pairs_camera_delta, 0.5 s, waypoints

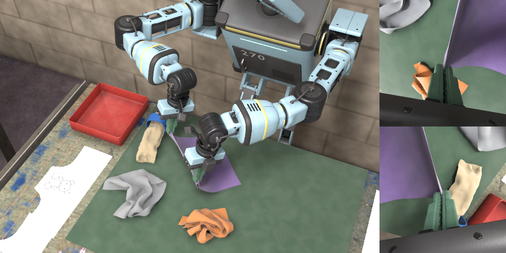R -65 9 1573, -20 72 67, -90 14 -41, 2. L 24 156 1442, -20 72 67, 89 -15 42, 2. Base. Camera 2158, -3 -66 -75

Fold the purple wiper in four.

R: position x=+21 y=-5 z=+9 rotation rx=+0.0 ry=+0.2 rz=+0.2 grip=-2 | L: position x=+20 y=-4 z=+9 rotation rx=+0.1 ry=+0.0 rz=+0.3 grip=-2 | base forward=+0 left=+0 turn_left=+0.0
